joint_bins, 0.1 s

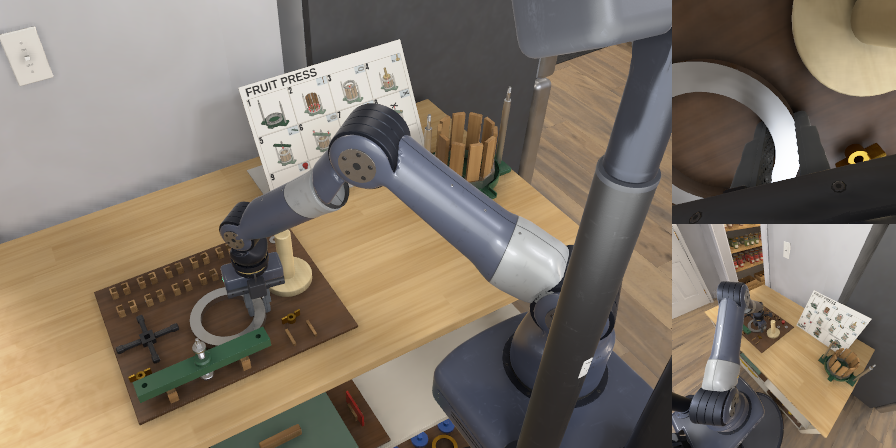R joints -38 65 64 0 50 -132, 504 344 21, 1 0 -100, -18 -98 0, 21. Torso joints 546. Base. Camera -342 578 1041, 66 -32 -68, -48 -88 -4

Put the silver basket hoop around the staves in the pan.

128 126 129 128 130 128 23 128 128 128 128
